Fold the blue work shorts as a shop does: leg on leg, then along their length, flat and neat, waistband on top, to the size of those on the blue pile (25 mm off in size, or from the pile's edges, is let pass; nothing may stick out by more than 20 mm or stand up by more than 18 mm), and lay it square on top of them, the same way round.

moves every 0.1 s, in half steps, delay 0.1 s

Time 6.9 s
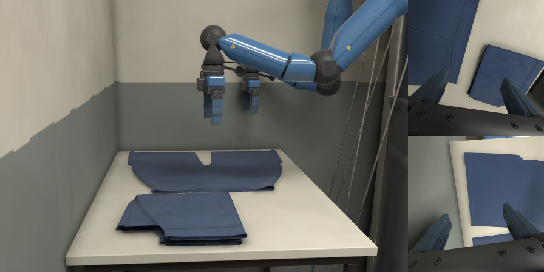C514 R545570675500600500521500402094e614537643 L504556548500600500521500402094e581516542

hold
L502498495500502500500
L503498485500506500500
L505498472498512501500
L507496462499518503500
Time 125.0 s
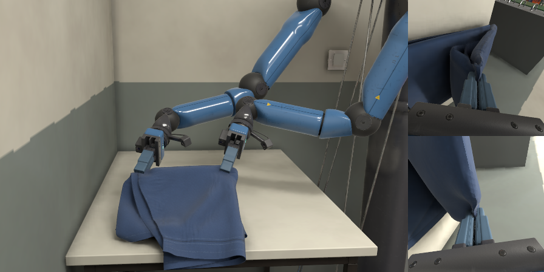C514 R456585507476544414504412453007e538536592 L511585512468561428505425434007e607551532

R500524525 L498524527494502499500
R498524525502502501500 L498526527494502501500
R496524528 L500526527492502502500
R498524527502500500500 L500524527492502500500
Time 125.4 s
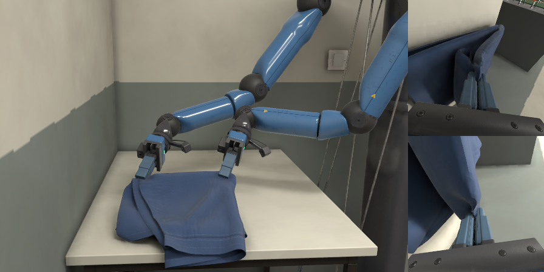C514 R455591514475546415504412452007e538537595 L511591518467557425505421439006e605550535

R498524527502500500500 L498522527494502499500
R497520523502502501500 L498520525494502501500
R498518519 L501516520
R499512515 L499510515498500500500
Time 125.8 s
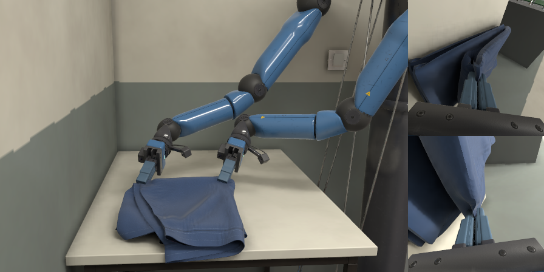C514 R455596518474547415504413451007e538537597 L510596523466553423504419442006e603548537

R500508510 L500508510498500500500
L501504506
L500500502
hold
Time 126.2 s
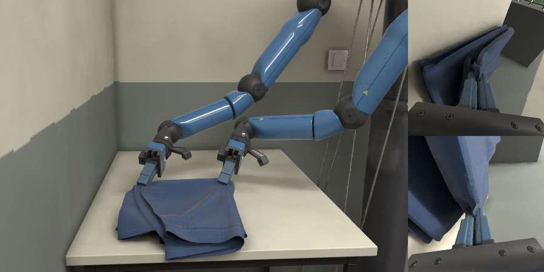C514 R455597520474547416504413451007e538537598 L510597525465553422505418443006e602548539

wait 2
R499500502 L500502502
R499504504 L501504506
R500506508 L500506510498502500500
R498508511 L498508511
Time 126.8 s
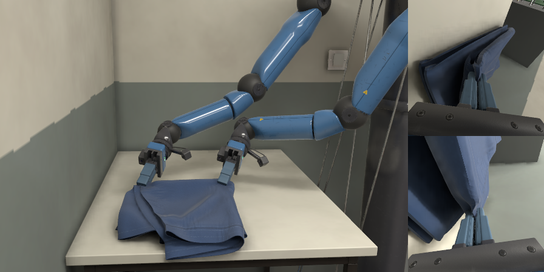C514 R455598521474547416504413451007e537537598 L510598525465552422505418443006e601547539

R499510513 L499508513
R499508515500502502500 L499508515
R499508515 L499508515500502502500
R499510515 L502508516
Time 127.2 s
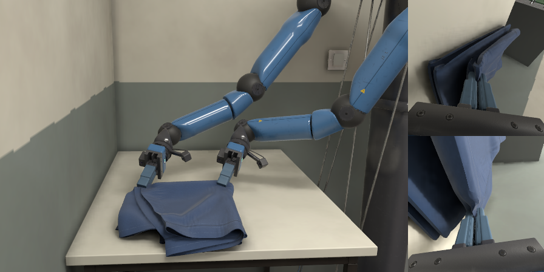C514 R454600523473547416504413451007e537537599 L510600527465552422504418443006e600546541

R499508515 L502508516
R499506515 L499508515500502500500
R498506517500502500500 L497506515
R499506515 L499504515500502502500
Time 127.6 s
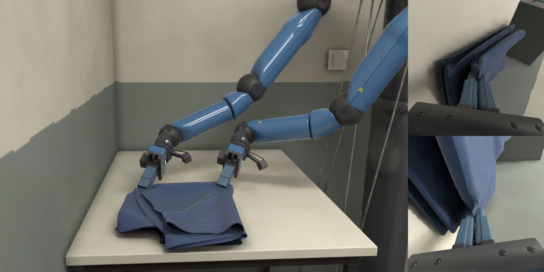C514 R454602527473547416504413451007e537538600 L510602531463552423504418443006e599545543

R500504510 L499502513
R500502508 L500502508
hold
L500500502
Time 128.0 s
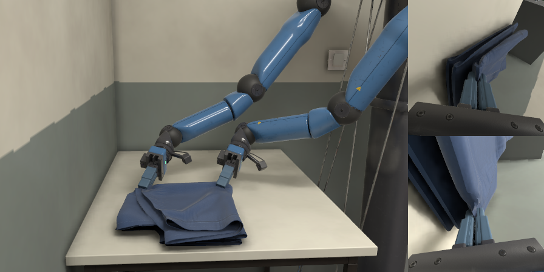C514 R454603529472547416504413451007e537538601 L510603533462551423505418443006e598545544

hold
hold
R499500502 L501498504
R499500506 L499500506
R500500510 L500502510
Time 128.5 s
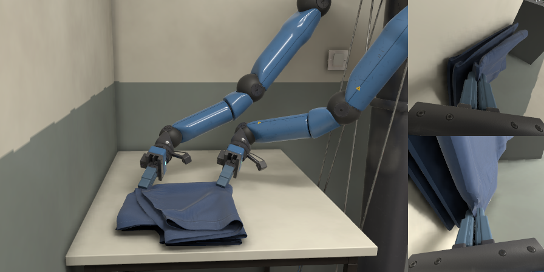C514 R454603529472547416504413451007e537538601 L510603534462552423505418443006e598545544

R499502513 L499502513
R499502513 L499502513
R499502513 L499502513
R498502511 L501502512
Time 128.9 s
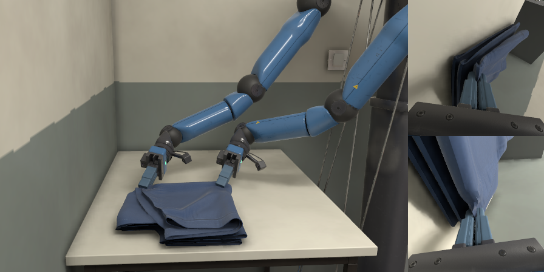C514 R454603532472547416504413451007e537538602 L509603536462551423505418443006e597544545

R499500506 L500500508
L501500504
R500500502 L500500502
hold
hold
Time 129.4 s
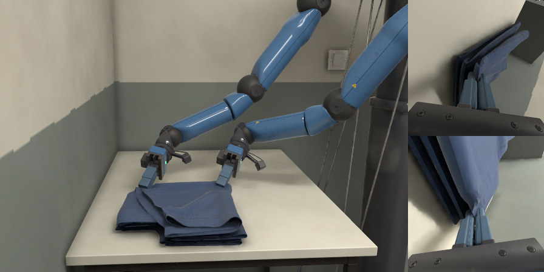C514 R454604533472547416504413451007e537538603 L509604537462551423505418443007e596543546

hold
L500498500500500500507
L501496498500500500514
L501494498
L501494498500500500519
L501494498
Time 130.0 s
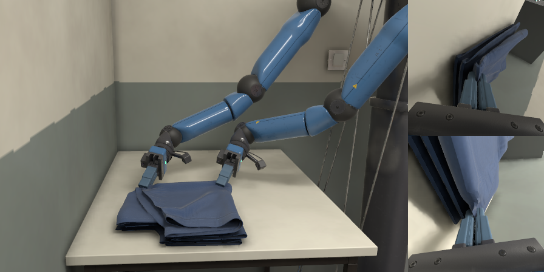C514 R454604533472547416504413451007e537538603 L509603537462551423505418443006e597543546

L501496498
L506498501502500500500
L511498503506498499500
L518498506507496496500
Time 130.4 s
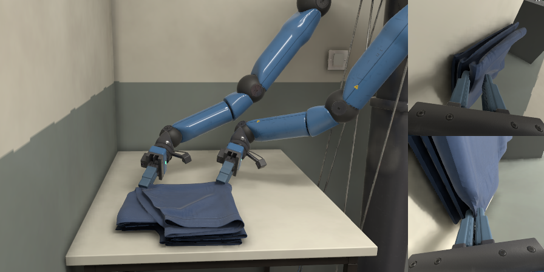C514 R454604533472547416504413451007e537538603 L510602537463553424504419442025e598545545

L523498509509494496500
L529500509513492495500
L531500507515492494500
L530498505515492494500
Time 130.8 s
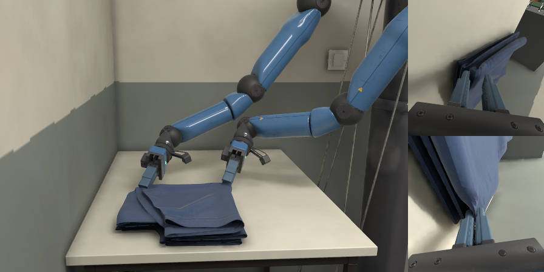C514 R454604533472547416504413451007e537538603 L515602538467559426505423436025e601546544

L530498505515490494500
L526496506517492496500
L524494504517494496500
L523484501518498498500
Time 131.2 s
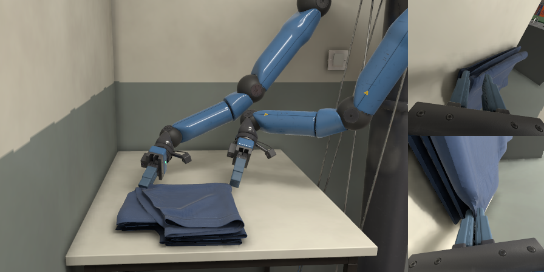C514 R454604533472547416504413451007e537538603 L522601540475570434506433426025e606549540

L522474497518500500500
L519470493519500502500
L512468491517500502500
L507470488517500502500
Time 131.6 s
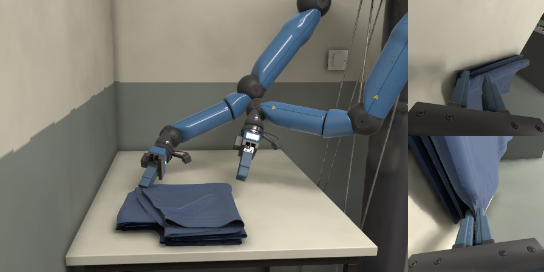C514 R454604533472547416504413451007e537538603 L526597539475578443506443418025e612552536

L503472487519500504500
L500472484517500504500
L499472480517500504500
L499474480515502504500
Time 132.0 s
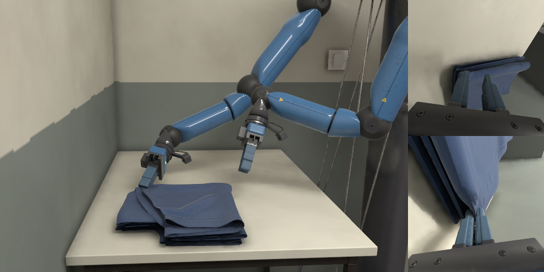C514 R454604533472547416504413451007e537538603 L527590536473585454507455411025e615553532

L498478482513502503500
L497484486509500502500
L496490491507500502500
L497494495
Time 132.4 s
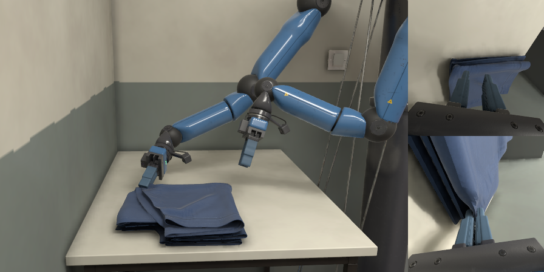C514 R454604533472547416504413451007e537538603 L526585532470589464507465407025e617554529

hold
hold
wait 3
L500502500
hold
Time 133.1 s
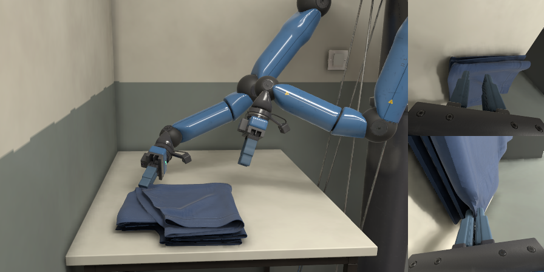C514 R454604533472547416504413451007e537538603 L526585531470589465507466406025e617554529

hold
hold
L497494495504500499497
L491488488506500499495
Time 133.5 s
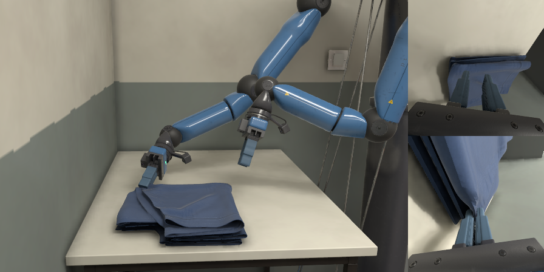C514 R454604533472547416504413451007e537538603 L526585531470589466507466406025e617554529

L483484480510498500500
L477480473514498499500
L474476467516500498500
L469476466516500500494
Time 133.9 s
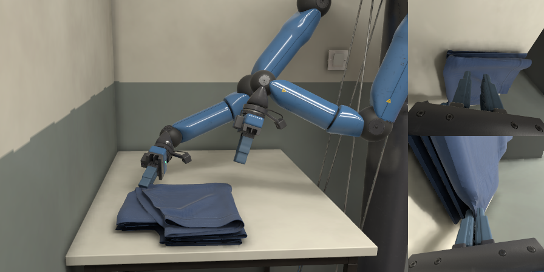C514 R454604533472547416504413451007e537538603 L521580525471592475507476403020e612553527

L467480467516500500500
L467484467516500500497
L465488467514500499500
L463490468512498499500
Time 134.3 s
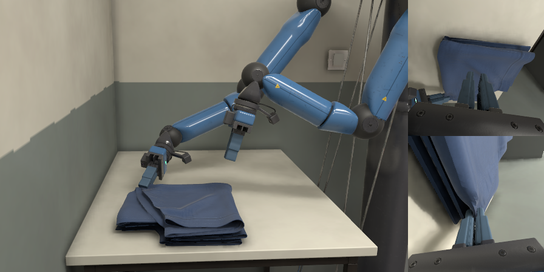C514 R454604533472547416504413451007e537538603 L514577519471595485507487401011e606551524

L461492466510500498500
L461494466508500498496
L461494466508500498500
L459494469508500498500
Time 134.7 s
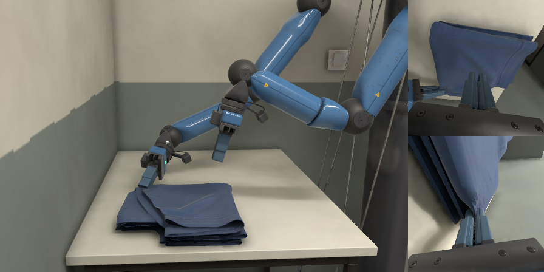C514 R454604533472547416504413451007e537538603 L505576511473596492508494400005e597547521

L460494473506500501500
L465496474504500501495
L474498479504500499500
L482498486
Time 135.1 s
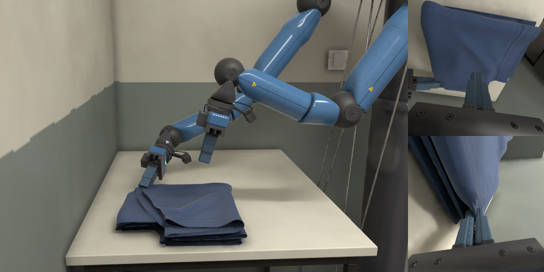C514 R454604533472547416504413451007e537538603 L497575505474596497508499400000e589542517

L490500494502500500500
hold
hold
hold
L497500495
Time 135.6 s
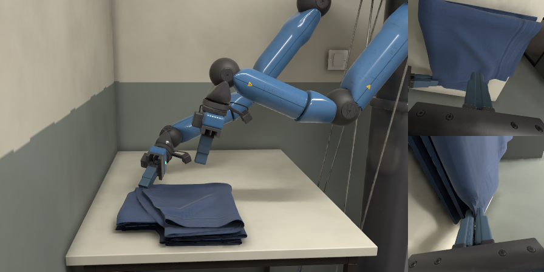C514 R454604533472547416504413451007e537538603 L495575504474597498508500400000e586540515

L490502486499500502500
L486502477499500504500
L482504469499500506500
L480504468499500506500
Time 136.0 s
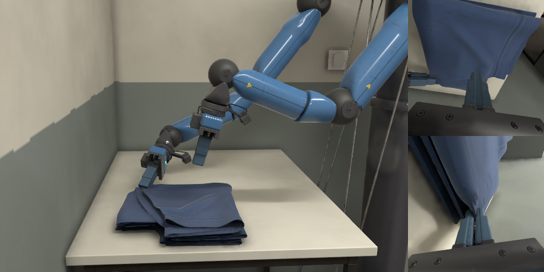C514 R454604533472547416504413451007e537538603 L493575500472596498508500400000e585539513

L480504468499500506500
L480504468499500506500
L482506469499500506500
L486504475
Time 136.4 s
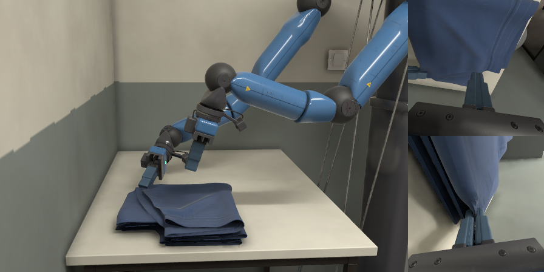C514 R454604533472547416504413451007e537538603 L489577494469595498507500400000e584538511

L489502482499500504500
L496500491
hold
hold
